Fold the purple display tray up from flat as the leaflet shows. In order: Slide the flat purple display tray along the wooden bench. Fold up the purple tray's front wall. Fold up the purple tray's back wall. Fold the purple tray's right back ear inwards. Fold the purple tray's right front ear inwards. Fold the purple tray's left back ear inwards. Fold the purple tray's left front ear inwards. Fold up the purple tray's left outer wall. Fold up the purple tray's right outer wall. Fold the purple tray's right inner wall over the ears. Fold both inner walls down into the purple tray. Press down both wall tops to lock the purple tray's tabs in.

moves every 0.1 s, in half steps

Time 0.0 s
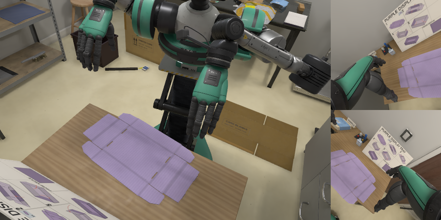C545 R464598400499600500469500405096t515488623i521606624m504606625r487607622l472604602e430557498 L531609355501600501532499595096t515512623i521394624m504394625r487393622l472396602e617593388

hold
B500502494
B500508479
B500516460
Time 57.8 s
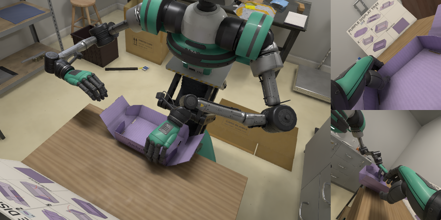C545 R453646410559573466564432464032t515523624i521571626m504570625r488571622l472573609e436638509 L502668362479594474561534572000t516459623i521445624m503448624r487449622l472448610e612643388

L504504503477498521500
L502502504484498513500
hold
Lt501486495i499510496m501506497r501504498l501502499
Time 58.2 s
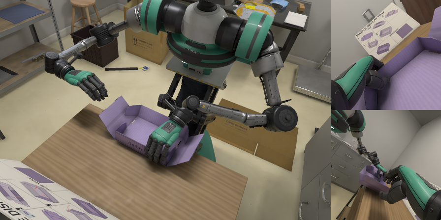C545 R453646410559573466564432464032t515523624i521571626m504570625r488571622l472573609e436638509 L502668362472590466557544569000t515459622i521445624m503448624r487449622l472447610e616645391

hold
R500506500
R498544505500502500500
R500580509501504502500e512516514
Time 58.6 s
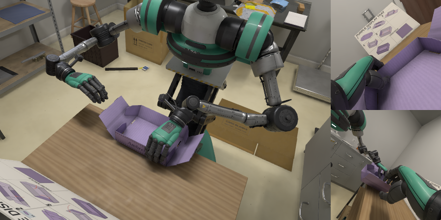C545 R453651410559573465563432464032t515523624i521571626m504570625r488571622l472573609e437639509 L503668362472590466557544569000t515459623i521445624m504448624r488450622l472448609e616645391

R516568500500504500500e512516510
R535524486499500498500e508514498
R548488475496500493500e508516489
R552472470495500491500e509516486
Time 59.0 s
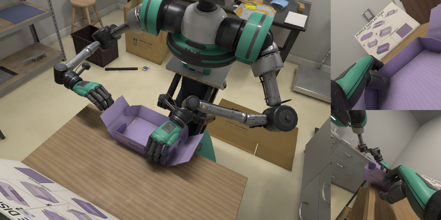C545 R460656407560571464561430464032t515523624i521571626m504570625r488571622l472573609e439642509 L502668362472590466557544569000t515458623i521445625m504448624r488450622l472448609e616646391

R556470468494500489500e510518485
R557476467493500490500e513520482 L500500500
R557488470493500490500e513522482
R551496473
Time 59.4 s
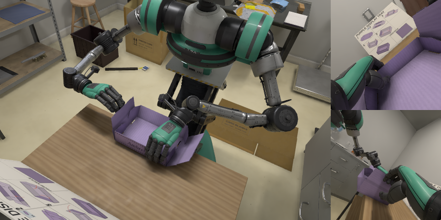C545 R472651401565565461557424467032t515523624i521571626m504570625r488571622l472573609e441646506 L503668362472590466557544569000t515458623i521445625m504448624r488450622l472448609e616645391

R546504476498500496500
R540506477
R529510482504502507500
R521512489511500517500i500502500 Lt501487495m501507497l500501500
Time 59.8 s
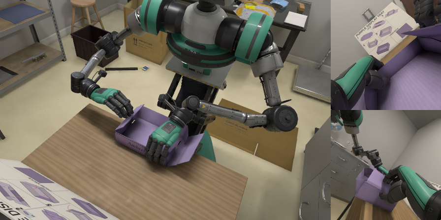C545 R479653397563567462558426466031t515523624i521569625m504570625r488571622l472573609e443649502 L503668362472590466557544569000t515458623i521445625m504448624r488450622l472448609e616646391

R514512492516500526500
R511512494518500529500i500502500
R509512495519500531500
R509512495519500531500
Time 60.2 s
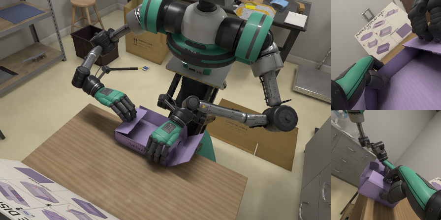C545 R480656396548583471571444458032t515523624i521571625m504571625r488571622l472573609e439643500 L503668362472590466557544569000t515459623i521445624m505448625r488450622l472448609e616646391

R509514495519500531500
R507518496518500529500
R504516498512500518500
R503512501505500509500
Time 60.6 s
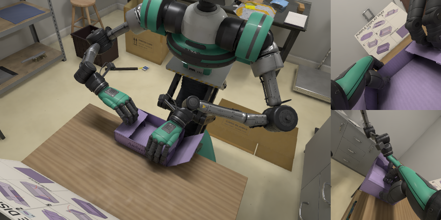C545 R481657395535591479579459454032t515523624i521571625m504570624r488571622l472573609e436639495 L503668362472590466557544569000t515459623i521445624m505448625r488450622l472448609e616646391

Rm500500502
hold
Lt501491497i500508497m500506497r500502499
Rm500500503 L499498498t500497499i500503499m500502499r500501500
L499496498t500501500i500499500m500499500r500499500l500499500
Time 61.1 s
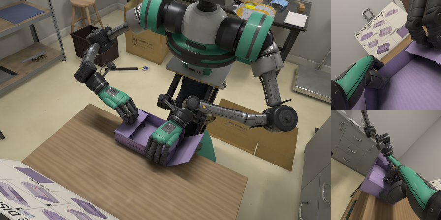C545 R481657395534592478579460454032t515523624i521571625m504570625r488571622l472573609e436639496 L503668362472590466557544569000t515460623i521445625m505448625r487450622l472448609e616646391

L498496496t500501500m500498500r500498500l500498500
Rm499501502 L498494496t500502500i500498500m500498500r500497500
Lt500501500i500497500m500497500r500497500l500497500
L498488496t500505500i500494500m500493500r500493500l500494500
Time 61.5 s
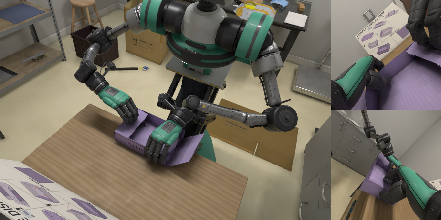C545 R481657396534591478579460454032t515523624i521571625m504570625r488571622l472573609e436639496 L502667362472589465557545569005t515463624i521442625m505445625r487447622l472445609e615645391

L498452496t500513500i500488500m500486500r500483500l500484500
Rm500501502 L501414497500502500500t500517500i500489501m500486501r500485500e493468474
L512414498502512499500t500510501r500488500l500491500
L526440498502522499500l500494500
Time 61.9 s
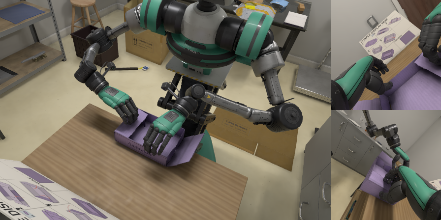C545 R481657396534591478579460454032t515523624i521571625m504570626r488571622l472573609e436639496 L504653361470590467561544566032t515478624i521430625m505431626r487430622l472431610e616640387

L538466498502532499500
L543478500501538497500t500499500m499499500
Rm500501501 L545482499501542497500
L545482499502542499500
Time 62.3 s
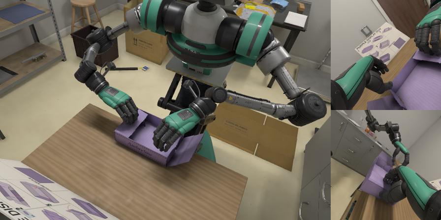C545 R481657396534591478579460454032t515523624i521571625m504570625r488571622l472573609e436639496 L512648362464590476577543548032t515477624i521430626m504429626r487429622l472427610e631629388

L545482499504540498500
Rm501501502 L545482499503540496500
L544482497503540496500
L546484496502540499500
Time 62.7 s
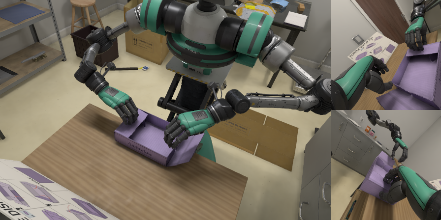C545 R481657396534591478579460454032t515523624i521571625m504571625r488571622l472573609e436639496 L520644363461591487587541528032t515477624i521430626m504429626r487429622l472427610e643617391

Rm500501502 L546486493503540501500
L548490493503540505500
L549496490504540512500
L550502487504538516500
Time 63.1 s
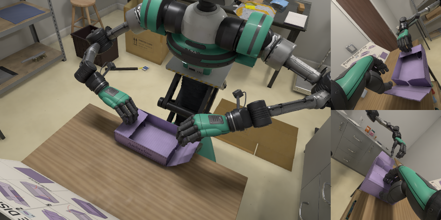C545 R481657396534591478579460454032t515523624i521571625m504571625r488571622l472573609e436639496 L531642362454589501589546501032t515477624i521430626m504429626r487429622l472427610e649612396

L552502486504536516500
L552502486504536516500
L552502486505538518500
L550504487503538519500
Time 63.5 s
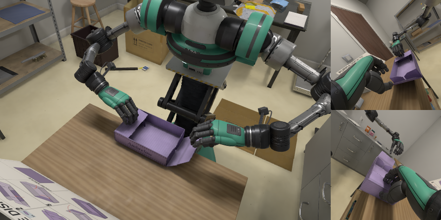C545 R481657396534591478579460454032t515523624i521571625m504571625r488571622l472573609e436639496 L541641360445582516580557480032t515477624i521430626m504429626r487429622l472427610e650613397

L550504487503538519500
L546504489504536516500
L530504493503524510500
hold
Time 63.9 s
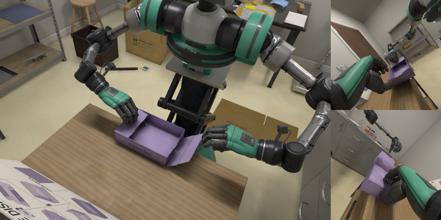C545 R481657395534591478579460454032t515523624i521571625m504570625r488571622l472573609e436639496 L549642358441576527568565466032t515477624i521430626m504429626r487429622l472427610e647618396

Rm499501502
hold
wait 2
L498502496
hold
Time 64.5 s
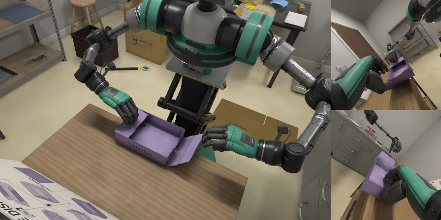C545 R481657396534591478579460454032t515523624i521571625m504570625r488571622l472573609e436639496 L549642358442577528569564466032t515477624i521430626m504429626r487429622l472427610e646619395

hold
Rm500501501
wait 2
Rm501501502 L511546492503500505500
L520590487506500511500
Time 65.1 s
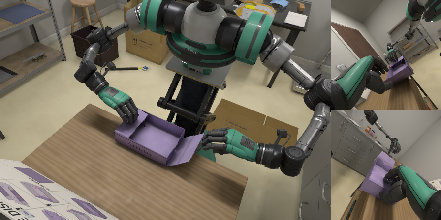C545 R481657396534592478579460454032t515523624i521571625m504571625r488571622l472573609e436639496 L549644358441576528568565466032t515477624i521430626m504429626r487429622l472427610e646620395

R502512499 L510600493e483554507
L488574504e480550506
L466528518501500502500e483542507
L451488526503500505500e485532506
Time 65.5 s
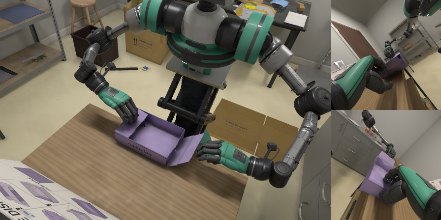C545 R481657395534592478579460454032t515523624i521571625m505570625r488571622l472573609e436639496 L546659359438572530565569468032t515477624i521430626m504429626r487429622l472427610e643629397

Rm499501502 L443470530505500509500e482534505
L443472528506500511500e480534504
L443482528506500511500e479530502
L443492528506500511500e479524500
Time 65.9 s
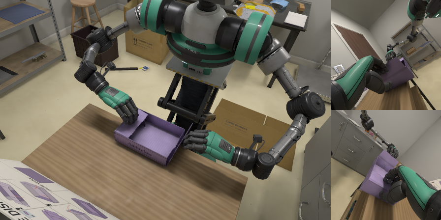C545 R481657396534592478579460454032t515523624i521571625m504570625r488571622l472573609e436639496 L535653366433566533560575471032t515477624i521430626m504429626r487429622l472427610e639636398

L446500526
L453506523
L464510517497500495500
L471514513492500486500
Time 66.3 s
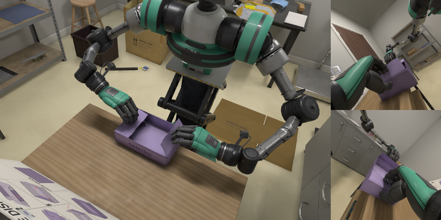C545 R481657396534592478579460454032t515523624i521571625m504570625r488571622l472573609e436639496 L526655370433567533560574470032t515477624i521431625m504429626r487429622l472427610e635639397

L480514509488500477500i500498500
Rm500502501 L486514508486498469500i500498500
L490512503484498466500i501498500
L490512503484500466500
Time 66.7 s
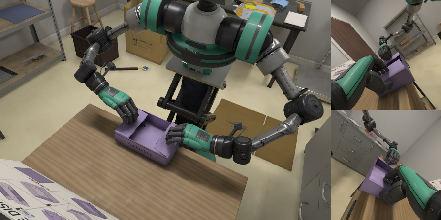C545 R481657396534592478579460454032t515523624i521571625m504571625r488571622l472573609e436639496 L524658372449583525574557464033t515477624i521429625m504429626r487429622l472427610e634635393

L490512503484500466500m501501500
L492514502484500466500i500501500m501501500
L492514502482502466500
L492510502483502468500
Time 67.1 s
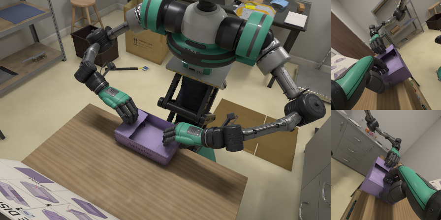C545 R481657396534592478579460454032t515523624i521571625m504571625r488571622l472573609e436639496 L523661372468593516584536458032t515477624i521430625m504429625r487429622l472427610e631631389

Rm500500502 L494506501489502479500e483482482
hold
Lm499501500
hold
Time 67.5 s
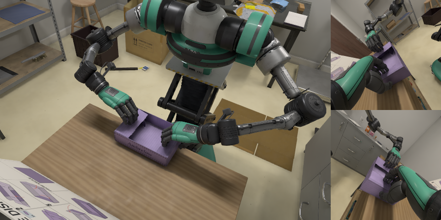C545 R481657396534592478579460454032t515523624i521571625m504571625r488571622l472573609e436639496 L523661372477597511586525456032t515477624i521430625m504429625r487429622l472427610e629628386

L499502498499500498500
L497504499494502489500
L493506499490504478500i499500500m500502499
L493510499488508473500
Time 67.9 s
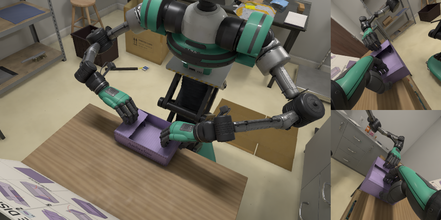C545 R481657396534592478579460454032t515523624i521571625m504571625r488571622l472573609e436639496 L522662372487599507587515453032t515477624i521430625m504430625r487429622l472427610e626628385

L495514498486510474500
L502522495487514480500
L509528491491516487500
L509522491i501500500
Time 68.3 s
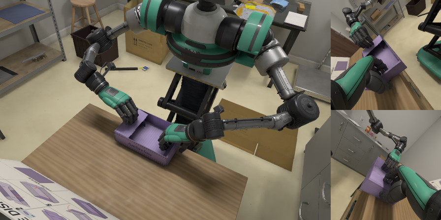C545 R481657396534592478579460454032t515523624i521571625m504571625r488571622l472573609e436639496 L524667371500600500583500444032t515477624i520429625m504431625r487429622l472427610e620627382

L504510495499504498500m500500501
hold
Rm501499502 L499500498i500501500
L499500498t500497500i500501500m500503500r500503500l500502500
Lt500495500i499500500m500506500r500505500l500505500
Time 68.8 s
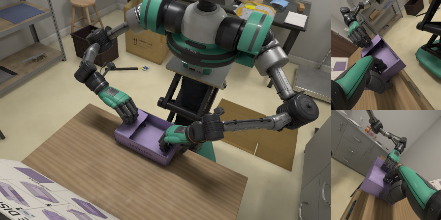C545 R481657395534591478579460454032t515523624i521571625m505571626r488571622l472573609e436639496 L524667371500600500583500444031t515476624i521429625m504431626r487430622l472428610e620627382

Lm500501500r500505500
Rm500498501 Lt500496500r500505500l500506500
Lt500496500r500505500l500506500
Lt500496500i501500500r500505500l500506500
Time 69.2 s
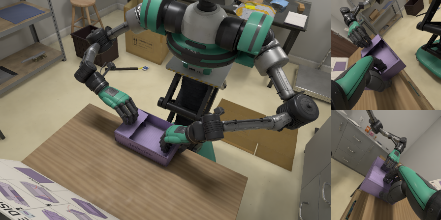C545 R481657395534591478579460454033t515523624i521571625m504572626r488571622l472573609e436639496 L524667371500600500583500444025t515470624i520429625m504431626r487436622l472436610e620627382

Rm499498500 Lt500496500r500500499l500506500
Lt499496500r500499499l500506500
Rm500497500 Lt499496500l500506500
Lt500496500l500507500
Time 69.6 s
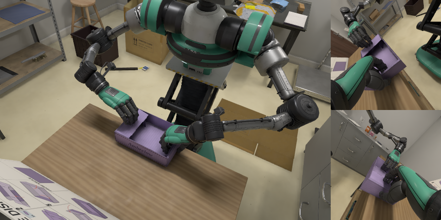C545 R481657395534591478579460454033t515523624i521571625m504572626r488571622l472573609e436639496 L524667371500600500583500444021t515466625i521429625m504431626r487435621l472442610e620627382

Rm500496500 Lt500496500l501502499
Lt501495498i500503499m500503499l501491499
Lt502483494i499510498m500506498r501501500
Lt503474488i499515496m501509497r501503499
